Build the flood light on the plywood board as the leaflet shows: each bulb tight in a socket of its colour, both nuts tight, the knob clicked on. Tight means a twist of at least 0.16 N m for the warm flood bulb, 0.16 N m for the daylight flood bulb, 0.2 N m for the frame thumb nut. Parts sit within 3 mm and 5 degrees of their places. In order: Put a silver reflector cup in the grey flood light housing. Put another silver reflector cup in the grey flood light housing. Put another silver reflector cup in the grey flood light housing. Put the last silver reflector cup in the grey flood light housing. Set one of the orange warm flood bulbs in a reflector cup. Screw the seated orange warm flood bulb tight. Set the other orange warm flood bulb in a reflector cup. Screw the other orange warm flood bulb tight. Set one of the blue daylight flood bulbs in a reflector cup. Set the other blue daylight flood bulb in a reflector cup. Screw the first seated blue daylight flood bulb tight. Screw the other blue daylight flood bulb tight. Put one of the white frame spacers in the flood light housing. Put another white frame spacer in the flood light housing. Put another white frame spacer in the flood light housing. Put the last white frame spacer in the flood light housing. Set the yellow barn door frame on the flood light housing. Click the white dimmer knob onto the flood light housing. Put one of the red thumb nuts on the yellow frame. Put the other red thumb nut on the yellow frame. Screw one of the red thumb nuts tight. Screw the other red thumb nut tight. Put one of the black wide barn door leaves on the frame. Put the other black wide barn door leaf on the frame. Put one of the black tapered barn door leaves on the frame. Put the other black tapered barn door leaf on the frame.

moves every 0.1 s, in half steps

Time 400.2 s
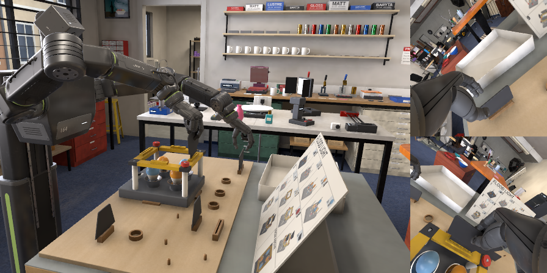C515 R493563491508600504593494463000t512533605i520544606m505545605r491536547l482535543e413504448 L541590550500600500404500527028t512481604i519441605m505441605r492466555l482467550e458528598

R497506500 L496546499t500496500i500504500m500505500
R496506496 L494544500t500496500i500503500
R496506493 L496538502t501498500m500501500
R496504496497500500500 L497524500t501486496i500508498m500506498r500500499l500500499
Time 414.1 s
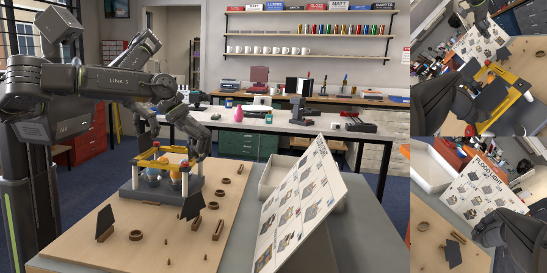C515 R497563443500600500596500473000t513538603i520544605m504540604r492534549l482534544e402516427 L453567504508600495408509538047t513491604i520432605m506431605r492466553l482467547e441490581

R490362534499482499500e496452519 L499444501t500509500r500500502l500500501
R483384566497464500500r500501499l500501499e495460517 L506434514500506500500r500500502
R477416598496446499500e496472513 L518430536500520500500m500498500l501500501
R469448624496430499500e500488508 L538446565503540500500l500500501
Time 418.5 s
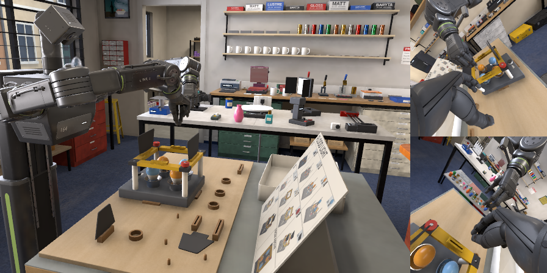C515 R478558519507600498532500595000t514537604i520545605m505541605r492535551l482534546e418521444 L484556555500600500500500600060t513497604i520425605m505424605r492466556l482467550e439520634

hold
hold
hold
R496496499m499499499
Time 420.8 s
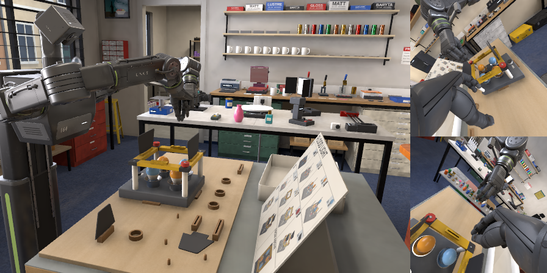C515 R481553508506600498540499592000t514537604i520545605m505541605r492535551l482534546e415519439 L484556555500600500500500600060t513497604i520425605m505424605r492466556l482467550e439520634

R532514366503530503500t499502499e466516455
R532516366503532503500
R532516366500532503500
R532516366500530503500
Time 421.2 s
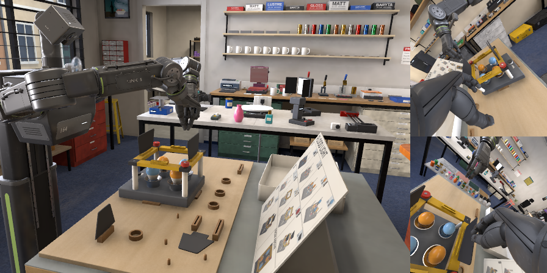C515 R488556486504600499555498583000t514537604i520545605m504541605r492535551l482534546e409522432 L484556555500600500500500600060t513497604i520425605m505424605r492466556l482467550e439520634

R532514366500530503500
R532514366500530503500t499503499
R534514367501530501500e496512493
R532514369501530501500e506510500
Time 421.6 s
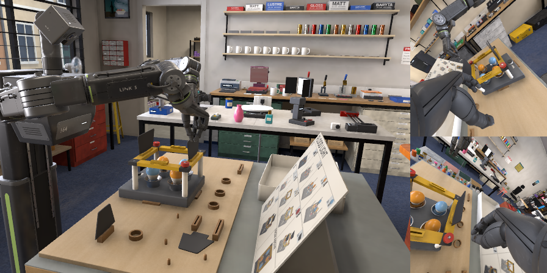C515 R494558464502600499569499573000t514537604i520545605m504541605r492535551l482534546e407525429 L484556554500600500500500600060t513497604i520425605m505424605r492466556l482467550e439520634

R531520370501530501500e507514504
R530530374500530503500e519520512
R526550390500526503500e522528515
R520574414499520501500m501499500
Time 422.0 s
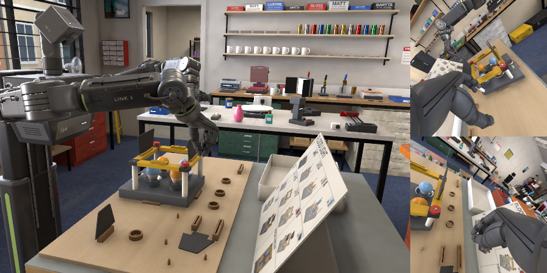C515 R500563443500600501580499560000t514537604i520545605m504541605r492535551l482534546e409528429 L484556554500600500500500600060t513497604i520425605m505424605r492466556l482467550e439520634

R514594444499514501500
R506606470
R501610487499504499500
R498612496
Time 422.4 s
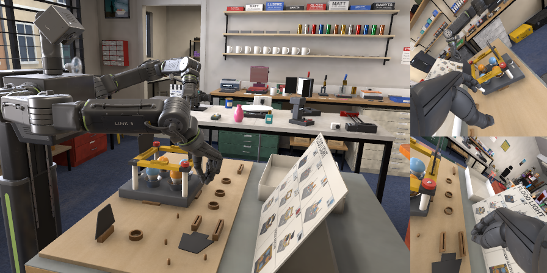C515 R502580435499600500583500555000t514537604i520545605m505541605r492535551l482534546e410537430 L484556554500600500500500600060t513497604i520425605m505424605r492466556l482467550e439520634

R497612500e506554505
R497612500e513552512
R496602502m499499499
R496584502
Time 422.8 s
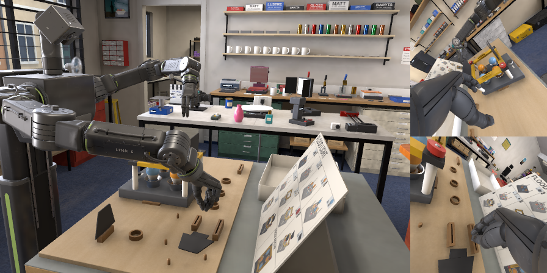C515 R502598435500600500583500555000t514537604i520545605m505541605r492535551l482534546e411545431 L484556554500600500500500600060t513497604i520425605m505424605r492466556l482467550e439520634

R496560502
R497536503
R496518502
hold
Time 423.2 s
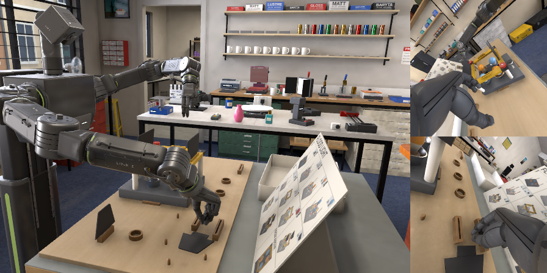C515 R502607435500600500583500555000t514537604i520545605m504541605r492535551l482534546e411550432 L484556554500600500500500600060t513497604i520425605m505424605r492466556l482467550e439520634

hold
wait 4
R497496503
hold
hold
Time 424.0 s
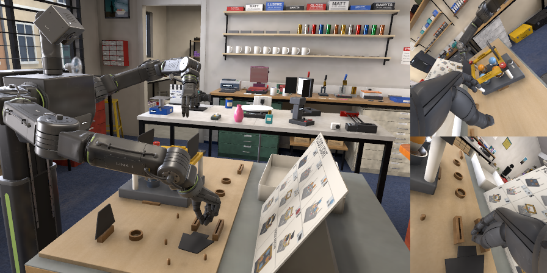C515 R502607435500600500583500555000t514537604i520545605m504541605r492535551l482534546e411550432 L484556554500600500500500600060t513497604i520425605m505424605r492466556l482467550e439520634

hold
R497506500
R497514500
R497524503
R497528503
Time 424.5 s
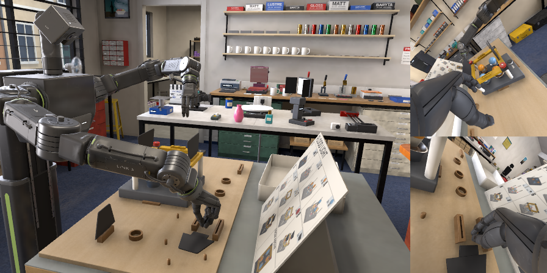C515 R502609435500600500584500555000t514537604i520545605m504541605r492535551l482534546e412551432 L484556554500600500500500600060t513497604i520425605m505424605r492466556l482467550e439520634

R497526503
R497518500
R494510495
R490504488
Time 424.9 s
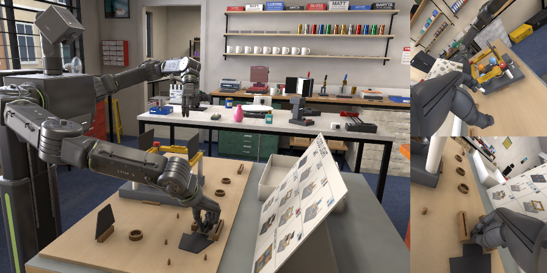C515 R502612435500600500583500555000t514537604i520545606m504541605r492535551l482534546e412553434 L484556554500600500500500600060t513497604i520425605m505424605r492466556l482467550e439520634

R485502481
R484502477
R485502475
R485500475i499497499
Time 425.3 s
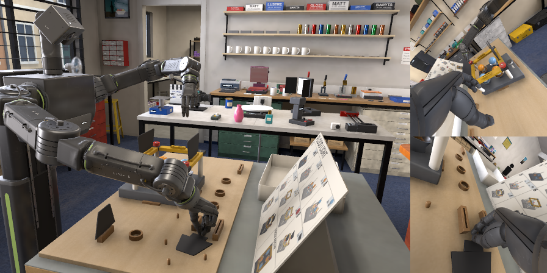C515 R500612432500600500583500555000t514537604i520546606m504541605r492535551l482534546e411553432 L484556555500600500499500600060t513497604i520425605m505424605r492466556l482467550e439520634

R488498481m501498500
R491492489
R496478496
R497464500500504500500t500506498i499497498m500497498
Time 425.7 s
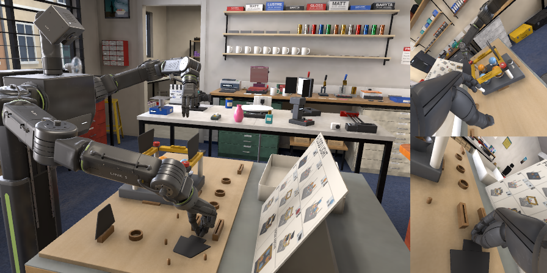C515 R499612429500600500583500555000t514537604i520545606m506541605r492535551l482534546e410553431 L484556554500600500500500600060t513497604i520425605m505424605r492466556l482467550e439520634

R496462499500518500500m499497498r499500499l500501499
R494468497500532500500t500507498i499497499r499501498e476470473
R493474493500542500500l500501498e475464471
R493480493500544500500r500501498
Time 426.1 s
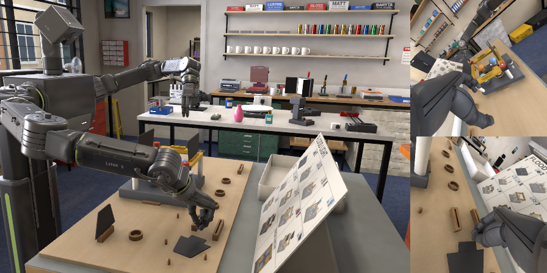C515 R499606429500600500592500539000t514538604i519546606m505540605r491536549l482535544e406548427 L484556554500600500500500600060t513497604i520425605m505424605r492466556l482467550e439520634

R493482493500546500500
R494484495501546499500t499502499i500498499m500499499
R493482493501546499500r500500501l500500501
R493482493501546499500r500499502l501499501
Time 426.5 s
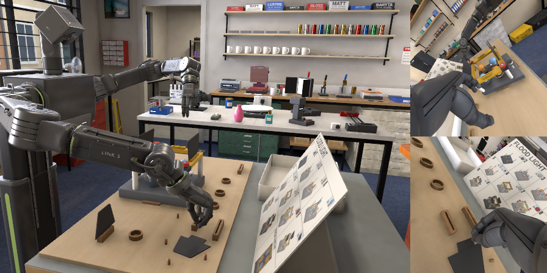C515 R498603427500600500599500514000t514538604i520546605m505541605r491536548l482535544e403542423 L484556554500600500500500600060t513497604i520425605m505424605r492466556l482467550e439520634

R493482493500548500500l501499502
R494484495500546500500e502458504
R494486495500540500500r500500501l500500501e506468505
R496488496500532500500e507476507
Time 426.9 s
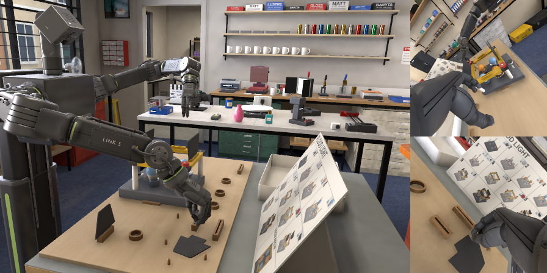C515 R498601426500600500599500489000t514538604i520546605m505541605r492535550l482534546e402536423 L484556554500600500500500600060t513497604i520425605m505424605r492466556l482467550e439520634

R496492496500520500500
R496496499500512500500
R497496500
hold
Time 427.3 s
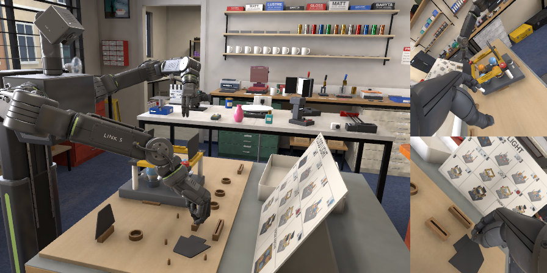C515 R497600426500600500598500482000t514538604i520546605m505541605r492535551l482534546e402534423 L484556554500600500500500600060t513497604i520425605m505424605r492466556l482467550e439520634

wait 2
Rt499501500i499500500
Rt498491502i501511502m499494493
Rt498476503i499524503m499490479r500500501l500500501
Rt498466502i495533501m501493465r500500502
